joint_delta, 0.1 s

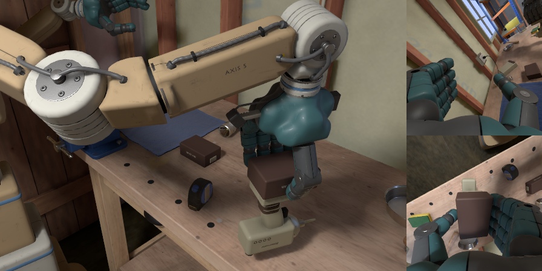R joints 31 69 58 70 -103 -91, 498 -655 238, 11 17 -98, 28 94 19, 69, tips 0 -50 180, 43 44 184, 14 44 184, -14 44 184, -43 44 184. L joints 14 33 114 87 -44 11, 590 139 384, 63 -77 0, -59 -48 -65, 93, tips 0 61 181, 43 -57 184, 14 -57 184, -14 -57 184, -43 -57 184. Torso joints 647. Camera 73 -1015 621, 49 71 -50, 82 -57 -1

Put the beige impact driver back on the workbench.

R503496442464515422485t500527495i500489498m500489498r500488498l500488498 L499501499502501498499i500500500m500500500r500500500l500500500
